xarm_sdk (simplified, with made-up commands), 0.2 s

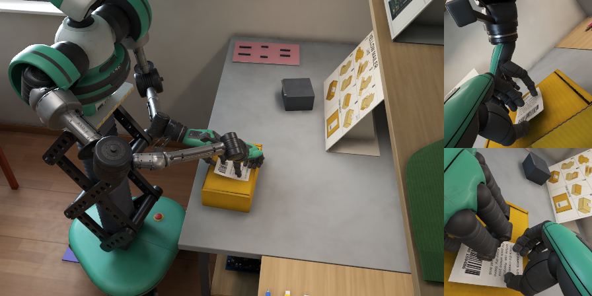R 529 5 892, 0 0 -100, 14 99 0, 36, tips 15 22 124, 21 72 125, 4 73 125, -12 73 121, -28 75 109. L 447 -10 910, 52 12 -85, -84 -8 -53, 24, tips 15 -28 124, 21 -66 125, 4 -66 125, -13 -67 122, -27 -68 109. Base. Camera 868 -988 2000, -28 66 -70, 93 38 -1
right.set_servo_cartesian([528.9, 5.3, 892.2, 179.9, 0.1, 171.7])
right.set_gripper_position(316)
right.move_thumb(15.2, 21.6, 124.5)
right.move_index(21.3, 72.1, 125.3)
right.move_middle(4.1, 72.5, 125.3)
right.move_ring(-12.2, 73.4, 121.4)
right.move_little(-27.6, 75.0, 109.2)
left.set_servo_cartesian([446.8, -9.5, 910.1, -147.9, 3.6, -82.3])
left.set_gripper_position(210)
left.move_thumb(15.0, -27.6, 124.1)
left.move_index(21.1, -66.4, 125.2)
left.move_middle(4.2, -66.3, 125.2)
left.move_ring(-12.7, -66.5, 121.7)
left.move_little(-27.4, -68.4, 109.4)
base.move(0.0, 0.0, 0.0)

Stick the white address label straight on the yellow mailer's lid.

right.set_servo_cartesian([528.7, 2.7, 885.7, 180.5, -0.2, 171.6])
right.set_gripper_position(326)
right.move_thumb(14.7, 21.3, 124.6)
right.move_index(21.3, 72.2, 125.3)
right.move_middle(4.0, 72.7, 127.0)
right.move_ring(-12.2, 73.7, 121.4)
right.move_little(-27.5, 75.3, 109.2)
left.set_servo_cartesian([442.8, -10.7, 909.7, -148.0, 3.6, -82.3])
left.set_gripper_position(211)
left.move_thumb(14.6, -27.0, 123.9)
left.move_index(21.1, -65.8, 125.3)
left.move_middle(4.3, -65.6, 125.2)
left.move_ring(-12.6, -66.3, 121.7)
left.move_little(-27.4, -68.6, 109.4)
base.move(0.0, -0.1, 0.0)
